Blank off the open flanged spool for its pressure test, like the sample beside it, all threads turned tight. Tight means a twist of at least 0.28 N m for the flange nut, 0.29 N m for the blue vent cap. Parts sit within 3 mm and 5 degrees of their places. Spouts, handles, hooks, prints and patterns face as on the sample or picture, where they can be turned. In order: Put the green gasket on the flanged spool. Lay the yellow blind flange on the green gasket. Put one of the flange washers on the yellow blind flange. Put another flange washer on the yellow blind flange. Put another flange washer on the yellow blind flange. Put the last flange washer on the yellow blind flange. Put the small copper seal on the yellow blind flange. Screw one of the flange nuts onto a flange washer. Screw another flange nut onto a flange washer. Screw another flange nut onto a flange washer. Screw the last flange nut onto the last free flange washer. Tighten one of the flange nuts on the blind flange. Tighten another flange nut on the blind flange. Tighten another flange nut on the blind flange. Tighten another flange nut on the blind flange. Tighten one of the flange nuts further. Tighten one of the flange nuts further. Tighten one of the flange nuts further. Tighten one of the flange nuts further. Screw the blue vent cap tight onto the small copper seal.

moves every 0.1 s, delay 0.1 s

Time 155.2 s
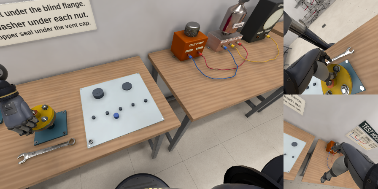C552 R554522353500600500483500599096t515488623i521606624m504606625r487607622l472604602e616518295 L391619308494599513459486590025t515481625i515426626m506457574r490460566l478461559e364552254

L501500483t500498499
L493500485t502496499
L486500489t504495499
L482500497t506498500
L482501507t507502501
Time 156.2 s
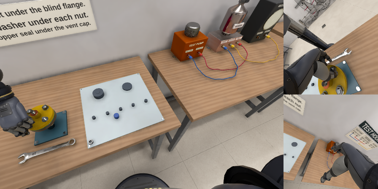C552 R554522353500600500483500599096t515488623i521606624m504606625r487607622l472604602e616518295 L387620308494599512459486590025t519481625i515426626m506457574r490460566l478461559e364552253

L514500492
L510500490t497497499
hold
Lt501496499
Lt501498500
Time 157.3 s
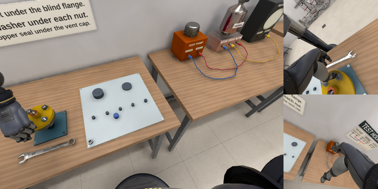C552 R554522353500600500483500599096t515488623i521606624m504606625r487607622l472604602e616518295 L390619302494599513459486590022t509478623i515426626m506457574r490460566l478461559e363552249

L482501507t509503501
L488501514t506507501
L497501519t503509501
L507500516t499505501
L514499509t497501500
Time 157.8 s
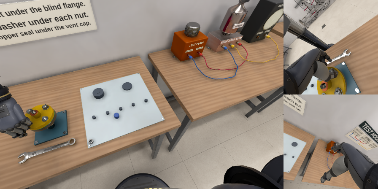C552 R554522353500600500483500599096t515488623i521606624m504606625r487607622l472604602e616518295 L386619307494599513459486590024t519481625i515426626m506457574r490460566l478461559e364552251

L513499503t497499500
L506500500t497497499
hold
hold
hold
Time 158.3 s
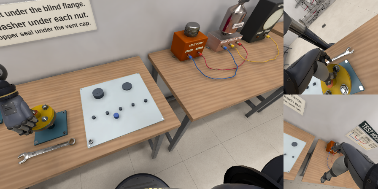C552 R554522353500600500483500599096t515488623i521606624m504606625r487607622l472604602e616518295 L390619309494599513459486590024t515480624i515426626m506457574r490460566l478461559e365552255

L506500495t500499500
L510500489
L505499484
L497499483t502497500
L489500487
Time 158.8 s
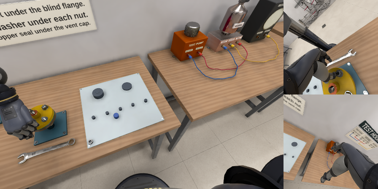C552 R554522353500600500483500599096t515488623i521606624m504606625r487607622l472604602e616518295 L392619304494599513459486590024t512481624i515426626m506457574r490460566l478461559e363552251

L483501493
L482501502t509499501
L482500509t515501502e501497506
L487501514t518505503e502495510
L492501516t520510504e503497512
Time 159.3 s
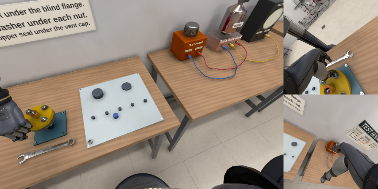C552 R554522353500600500483500599096t515488623i521606624m504606625r487607622l472604602e615518295 L387619304495599512461487591011t501467621i515426626m506457574r490460566l478461559e362552249

L499502514t520517504e503501511
L504502511t521524505
L502502508t522529504
Lt520530503
Lt518523500
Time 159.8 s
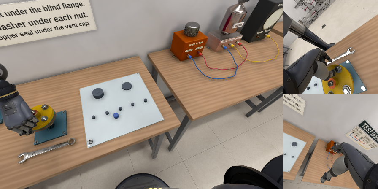C552 R554522353500600500483500599096t515488623i521606624m504606625r487607622l472604602e615518295 L390618309494599513460486590024t518480625i515426626m506457574r490460566l478461559e364552255

Lt505508499
Lt490493500
L502499500t488488501
L503499501t487488500
L503500501
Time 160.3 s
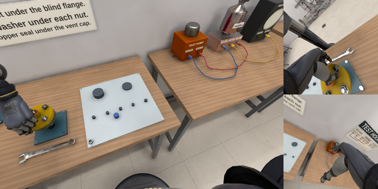C552 R554522353500600500483500599096t515488623i521606624m504606625r487607622l472604602e616518295 L390619309494599513459486590029t521485625i515426626m506457574r490460566l478461559e364552255

L501500500t495496500
Lt498498500
Lt500499500
hold
L501499501t500495500i500506500
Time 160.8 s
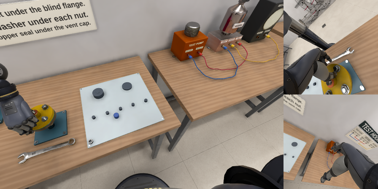C552 R554522353500600500483500599096t515488623i521606624m504606625r487607622l472604602e616518295 L390619309494599513459486590023t515480625i515426626m506457574r490460566l478461559e365552255

L501497502t500495500
L503492503500499500500t500498500i500503500
L509481501499495499500t501487497i501513497m500500499r500500499l501500499
L518476498498492499500t502476493i503523492m500500497r500500497l501500497
L532486495498489499500t500500501i500499500m500500499r500500499l501500500
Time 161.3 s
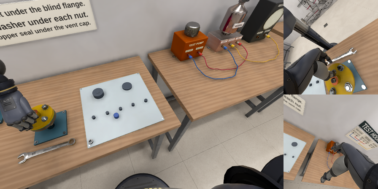C552 R554522353500600500483500599096t515488623i521606624m504606625r487607622l472604602e616518295 L393613310494599511454487588008t515470623i516437624m506457573r490460565l479461559e365551255

L543500494498487498500m500500502r500500501l500500501
L546510494498486498500t499513503m500500502e503502509
L545517494498485498500m500500502
L543521494498485498500
L542524494498486497500
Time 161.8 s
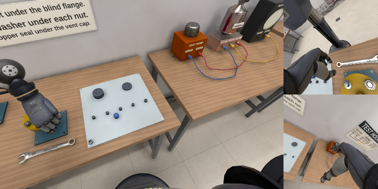C552 R554522353500600500483500599096t515488623i521606624m504606625r487607622l472604602e616518295 L416616306494600506433492574014t515474624i515433625m506457574r490460566l479461559e366552259

L541526495498486497500
L539529495498486497500e505513510
L536531495499486497500e505512509
L531530495499487497500e505512508
L522527497499489497500
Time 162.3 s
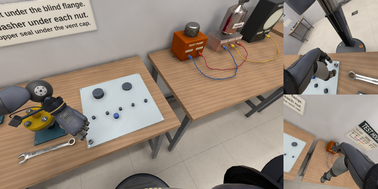C552 R554522353500600500483500599096t515488623i521606624m504606625r487607622l472604602e616518295 L438631303498600501416498554014t515474624i515432625m506457575r490460566l479461559e369558265

L514521498500493498500
L506511499500496499500
hold
hold
L500500499
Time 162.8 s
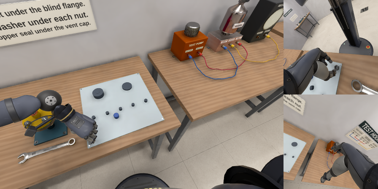C552 R554522353500600500483500599096t515488623i521606624m504606625r487607622l472604602e616518295 L443639302500600499411500546014t515474624i515432625m506457575r490460566l479461559e370563266

L500502499
L500508500501499500500
L500513500
L500513500500499500500
L500510500
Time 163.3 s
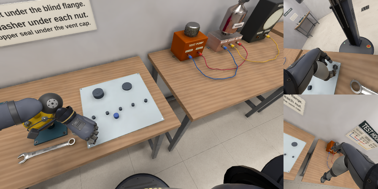C552 R554522353500600500483500599096t515488623i521606624m504606625r487607622l472604602e616518295 L443642302500600500411500545014t515474624i515432625m506457575r490460566l479461559e370564266

L501507500
L501504500
hold
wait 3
L499500500
L498500499
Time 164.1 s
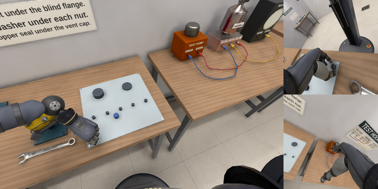C552 R554522353500600500483500599096t515488623i521606624m504606625r487607622l472604602e616518295 L443645302500600500410500545014t515474624i515432625m506457575r490460566l479461559e371566267

L498500499
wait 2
Lt500497500i500502500
Lt500495500i500504500
hold
Lt500496500i500504500
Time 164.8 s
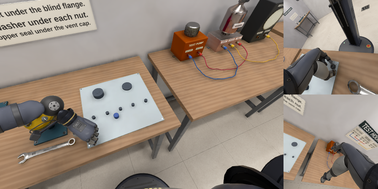C552 R554522353500600500483500599096t515488623i521606624m504606625r487607622l472604602e616518295 L443645302500600500410500545011t515471624i515434625m506457575r490460566l479461559e371566266

Lt500497500i500504500
Lt500496500i500504500
Lt500498499i500502499m500500499
Lt501493498i501507498m500500498r500500498l500500499
Lt501489496i502511496m500500497r500500497l500500497
Lt501488496i502511496m500500497
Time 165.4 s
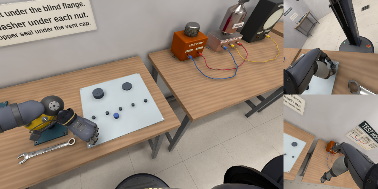C552 R554522353500600500483500599096t515488623i521606624m504606625r487607622l472604602e616518295 L443645302500600500410500545006t515468624i515438625m506456574r490460565l479461559e371566266

Lt501488496i502512496m500500497r500500497l501499497
L500500500m500500497r500500497l501499498
Lt501488497m500500497l501499498
Lm500500497r500500497l500500498
hold
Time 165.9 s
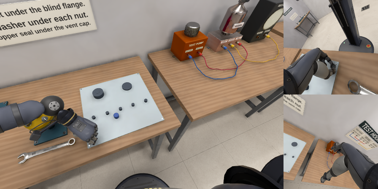C552 R554522353500600500483500599096t515488623i521606624m504606625r487607622l472604602e616518295 L443645302500600500410500545005t515467624i516439625m507456569r490460560l479459555e371566266

Lm500500497r500499497l500500498
L500498500
L499494500m500500497l500499498
L493484502500496500500m500500497r499499499
L486474505500491500500
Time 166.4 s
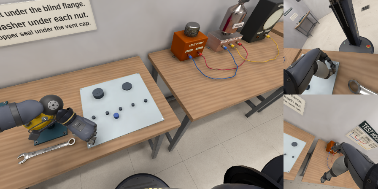C552 R554522353500600500483500599096t515488623i521606624m504606625r487607622l472604602e616518295 L442643302500600500410500544005t515467624i516438625m507456565r490459557l479459552e370565266

L476468508500486500500
L469467510500483500500i501511497m500499499r500499499
L465467512500482500500e489483471
L463469512500482500500e491483472
L462471513500482500500
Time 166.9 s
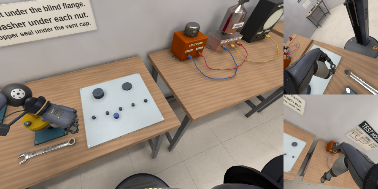C552 R554522353500600500483500599096t515488623i521606624m504606625r487607622l472604602e616518295 L427626308500600500401500516005t515467624i515438625m507455562r490458556l478459551e364557253

L461473514500482500500
L460475514499482500500
L460478514500482500500
L466488511500485500500
L474497509500489500500
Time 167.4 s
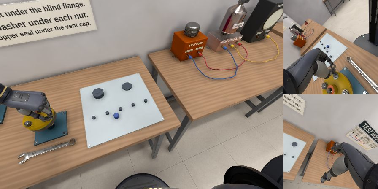C552 R554522353500600500483500599096t515488623i521606624m504606625r487607622l472604602e616518295 L405612315500600500402500481005t515467624i515438625m507455562r490458556l478459551e361552240

L486501505500494501500
L496501502500497501500
L500500500
hold
hold
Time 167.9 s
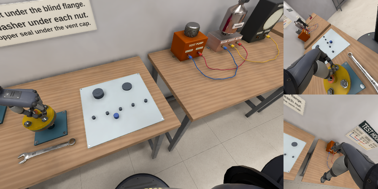C552 R554522353500600500483500599096t515488623i521606624m504606625r487607622l472604602e616518295 L400613317500600500404500473005t515467624i515438625m507455562r490458556l478459551e361552238

L500503500499500502500
L499505500498500503500
L500506500
L500505500
L500504500
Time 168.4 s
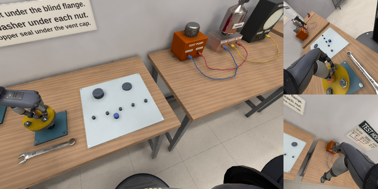C552 R554522353500600500483500599096t515488623i521606624m504606625r487607622l472604602e616518295 L399615317497600498404497473005t515467624i515438625m507455562r490458556l478459551e361552239

L500504500
L500505500
hold
L499503500500503500500
L499503500500509500500
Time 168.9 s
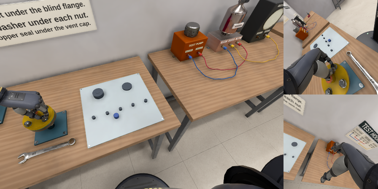C552 R554522353500600500483500599096t515488623i521606624m504606625r487607622l472604602e616518295 L399616317497600498404497474004t515466624i515438625m507455562r490458556l478459551e361553239

L499503500499526500500
L500503500498544500500e507500540
L500502501498553499500t500491497i502514496r500499500
L500502501498552499500
L500502500498534499500
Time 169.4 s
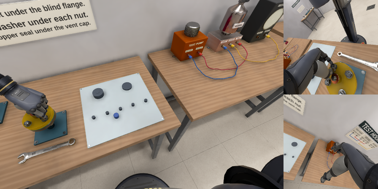C552 R554522353500600500483500599096t515488623i521606624m504606625r487607622l472604602e616518295 L399616317497600499408498540004t516466624i515437626m507455562r490457556l478459551e364553254

L500501500499513500500
L499502500
hold
L499502500t500492498i502511497
L500502499500500498500t500497499i501504499
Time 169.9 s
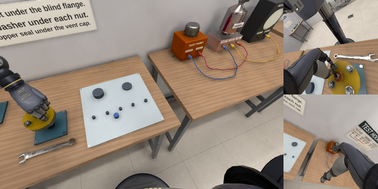C552 R554522353500600500483500599096t515488623i521606624m504606625r487607622l472604602e616518295 L400616317497600499418498558005t516466624i515437626m507455562r490457556l478459551e367554261

L500502498502500497500t500501500i500499500
L502503499503500501500t500502500i499498500
L506504499504500505500t500503500i499497500
L511503500505500507500t500503500i500496500
L515503500505500507500t500509500i500491500m500500502r500500503l501502502
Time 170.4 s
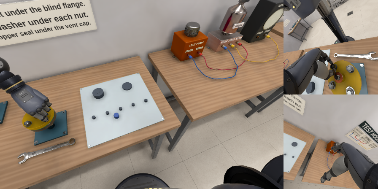C552 R554522353500600500483500599096t515488623i521606624m504606625r487607622l472604602e616518295 L401617317494600504418493557012t516472624i515435626m507455562r490457556l478459551e366554259

L517502497504500504500t499508500m500502507r500500504l500502505
L517500493t499506500m500501509r500501503l501502505
L513500488500500500500t499502499m500501508r500502506l500501503e498496495
L507500484m499500505l500500502
L499500483t502495499m499500503r500500503l500500502
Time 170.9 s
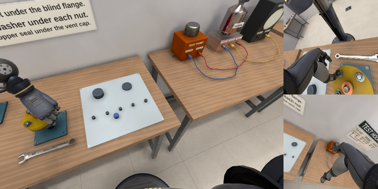C552 R554522353500600500483500599096t515488623i521606624m504606625r487607622l472604602e616518295 L409618314488599508419486557030t511487624i515427626m507457572r490459562l479461556e366553258

L490500485t505494500r500500502
L483500491t510495501l501500502
L480500497t516497502
R497499498 L480501504t519500502r500501501
L484501509t520505503l500500501
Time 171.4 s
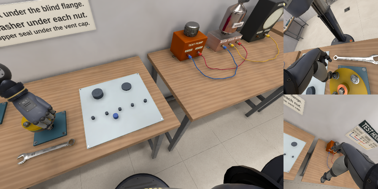C553 R554522353500600500483500599096t515488623i521606624m504606625r487607622l472604602e615518295 L404618311489599509420486559014t500471621i515426626m506457574r490459565l479461559e363553253

L491502511t524512504
L498503511t522518505
R495499500 L504503505t524521504
L508503498t521520502
R499499499 L508503489t518513500
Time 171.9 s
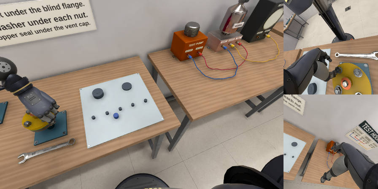C553 R553522353500600500483500599096t515488623i521606624m504606625r487607622l472604602e615518295 L407618316489599509420486558025t517481625i515426626m506457574r490460566l479461560e365553258

L504502482t513504499
L496501480t511496499
L489501480t512487500
L484500485t514480500
R499498495 L484500494t510475500
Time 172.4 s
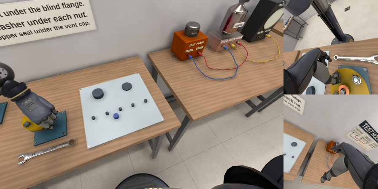C553 R554522353500600500483500599096t515488623i521606624m504606625r487607622l472604602e616518294 L406619310488599508420486558039t525496625i515426626m506457574r490460566l479461560e364553253

L487499508t494488500
L494500516t488496500e503498511
L503500518t488500500e504497514
L509500514t492501500
L514499505t494500500
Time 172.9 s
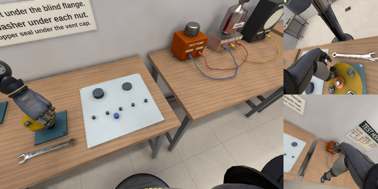C553 R554522353500600500483500599096t515488623i521606624m504606625r487607622l472604602e616518295 L403618315488599508419486557024t520481625i515426626m506457574r490460566l479461560e365553256

L517499497t495498500
L514500490t496496499
L508500485t499494499
L499500483t502494499
L490500485
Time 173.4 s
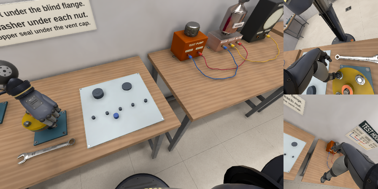C553 R554522353500600500483500599096t515488623i521606624m504606625r487607622l472604602e616518295 L409618312488599508419486557024t510481624i515426626m506457574r490460566l479461560e365553256

L484500491t506498500
L481501500t507503501
L484502509t505506502
L491502516t502509502
L501501517t499509501
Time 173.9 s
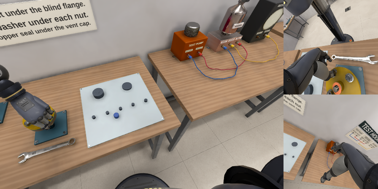C552 R554522353500600500483500599096t515488623i521606624m504606625r487607622l472604602e616518296 L402618312489599508419486557018t519474624i515426626m506457574r490460566l479461560e364553253

L510500515t497508501
L515499507t495504500e504498512
L517499498t495500500e502497506
L513500490t497498499
L507500485t499496499
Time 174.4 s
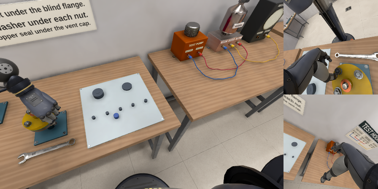C552 R554522353500600500483500599096t515488623i521606624m504606625r487607622l472604602e616518295 L408619315488599508419486557029t514486625i515426626m506457574r490460566l479461560e366553259

L497500483t502495500
L489500485t503496500
L483501491t508498501
L480501499t511502501
L483502509t508507502
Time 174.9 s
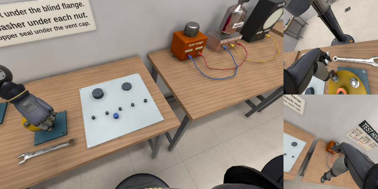C552 R554522353500600500483500599096t515488623i521606624m504606625r487607622l472604602e615518295 L405618309489599508419486558016t513472623i515426626m506457574r490460566l479461560e363553253

L490502517t503509501
L501501518t500507501
L510500514t499504500
L515499505t497500500
L516499497t497498500
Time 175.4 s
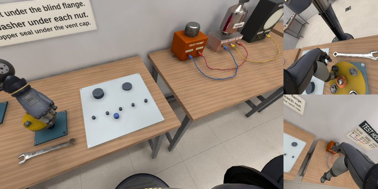C553 R554522353500600500483500599096t515488623i521606624m504606625r487607622l472604602e616518295 L404619316489599508419486557027t518484625i515426626m506457574r490460566l479461560e365554257

L512500489t497496500
L506500484t500494500
L498500483t502493499e495495486
L490500485t505493499
L483501492t507498500
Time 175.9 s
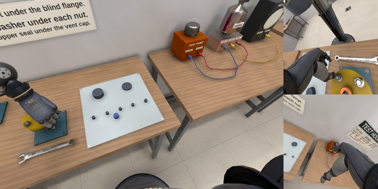C552 R554522353500600500483500599096t515488623i521606624m504606625r487607622l472604602e615518295 L408618311488599508419486558020t510476624i515426626m506457574r490460566l479461560e364553255

L481501500t507502501
L484501509t505506501
L491501516t502508501
L502501517t499506501
L510500514t498504501
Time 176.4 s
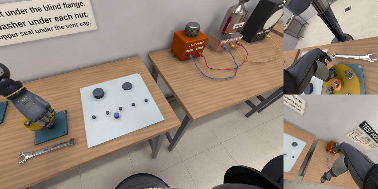C552 R554522353500600500483500599096t515488623i521606624m504606625r487607622l472604602e616518295 L402619314489599508419486557022t520479624i515426626m506457574r490460566l479461560e365553254

L515499506t497502500
L516499497t496499500
L512500489
L507500485t499495500
L503500488t502493499
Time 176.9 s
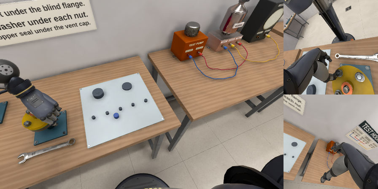C552 R554522353500600500483500599096t515488623i521606624m504606625r487607622l472604602e616518295 L409619314488599508419486557029t512486625i515426626m506457574r490460566l479461560e366553258

Lt505493500
Lt506496500
hold
L498501499t504500500
L494500495t504502500
